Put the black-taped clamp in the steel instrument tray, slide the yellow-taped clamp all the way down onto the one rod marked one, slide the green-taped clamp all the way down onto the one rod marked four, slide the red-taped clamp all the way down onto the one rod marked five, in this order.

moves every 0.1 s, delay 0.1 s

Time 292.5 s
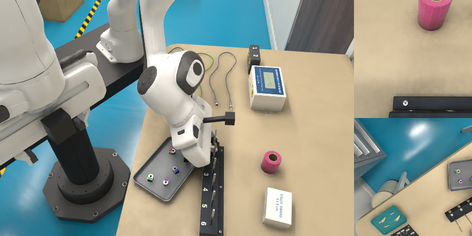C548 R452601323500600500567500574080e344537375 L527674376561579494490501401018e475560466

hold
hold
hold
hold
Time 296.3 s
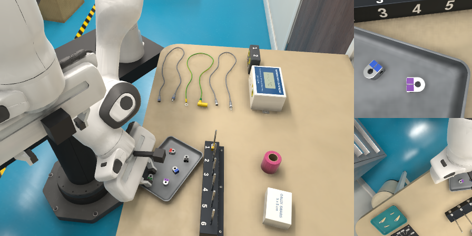C548 R452601323500600500567500574080e344537375 L484681353560579485475500403025e464569453

hold
hold
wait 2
L500494500
L501486500
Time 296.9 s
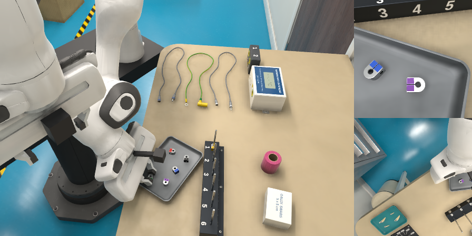C548 R452601323500600500567500574080e344537375 L484681353560579485475500403017e464569454

L507474498500499500500
L515467496500498500500
L527469492500497500500
L536475489500496500500
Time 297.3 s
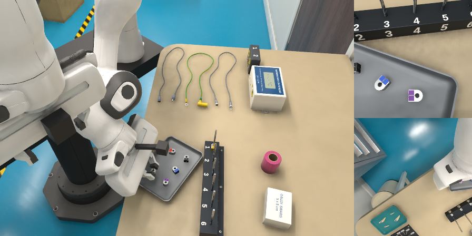C548 R452601323500600500567500574080e344537375 L487671352560579485476500403017e464564457

L542478488500495500500
L541477488500496500500
L540477488499496500500
L540479488499496500500
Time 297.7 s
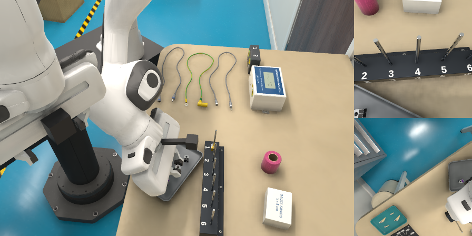C548 R452601323500600500567500574080e344537375 L504660348560579490483501402017e469565458

L540483489500496499500
L535489490500497499500
L522500493499498499500
L509508497
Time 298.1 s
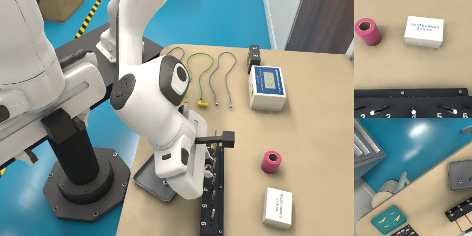C548 R452601323500600500567500574080e344537375 L522652343561579494489501401017e473570456

L501508499
L500503500500500500500
hold
hold
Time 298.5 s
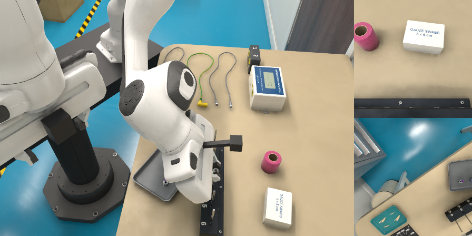C548 R452601323500600500567500574080e344537375 L524655342561579493489500401017e474572455

L500502500500500500504
L500505500
L499507500
L498506500
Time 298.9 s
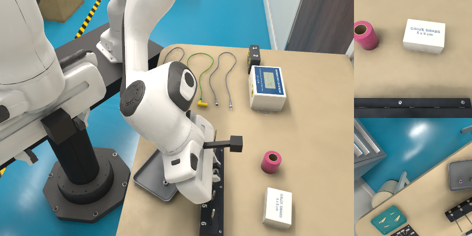C548 R452601323500600500567500574080e344537375 L524656342561579494490500401017e474572455

L499505500
hold
hold
hold
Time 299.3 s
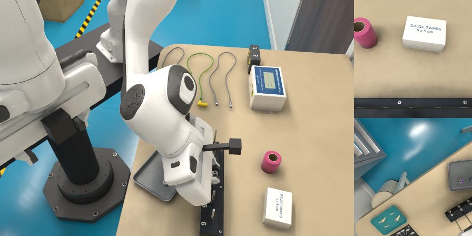C548 R452601323500600500567500574080e344537375 L524658342561579494489500401018e474573454

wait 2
L499507500
L500515500
L500521500
L500520500
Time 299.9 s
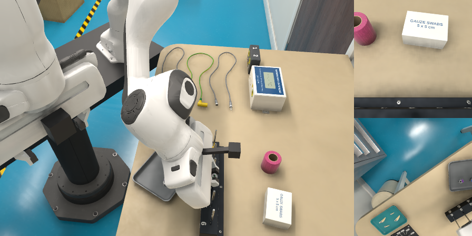C548 R452601323500600500567500574080e344537375 L524662342561579494490500401018e475574453

L500519500
L500519500
L500519500
L500518500
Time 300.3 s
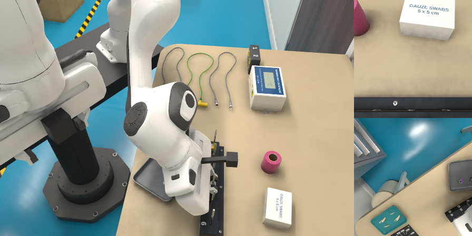C548 R452601323500600500567500574080e344537375 L524671342561579494490500401018e475579451

L500513500
L500507500500500500511
L500503500
hold
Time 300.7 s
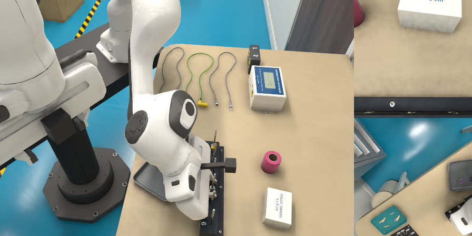C548 R452601323500600500567500574080e344537375 L524676342561579494490500401018e476582450

hold
hold
hold
L496495500
L490488502
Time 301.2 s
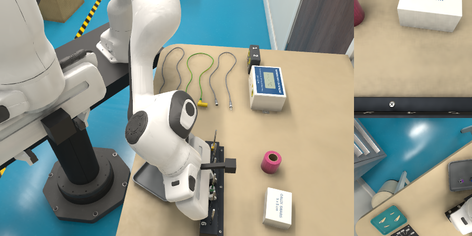C548 R452601323500600500567500574080e344537375 L524676342561579494490500401029e476582450

L480479507500501500500
L474476515500502500500
L472483527500504500500
L474494538500505500500
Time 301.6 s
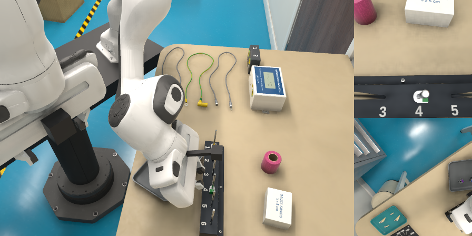C548 R452601323500600500567500574080e344537375 L514667347561579491487499401029e472573454

L477501544501506500500
L478504544501506501500
L479507542501506501500
L482510538501505500500
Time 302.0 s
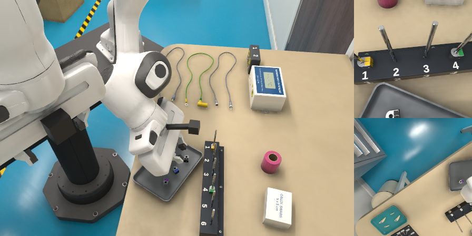C548 R452601323500600500567500574080e344537375 L503667365560578485477499403029e468558464

L488513525501503500500
L494513512
L499509505
L500503502501500501500
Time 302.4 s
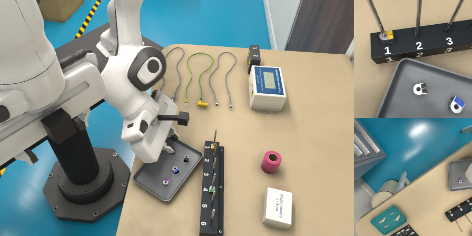C548 R452601323500600500567500574080e344537375 L498672375560578483473500404029e465553469

hold
hold
L500505500500499500500
L501511500500498500500
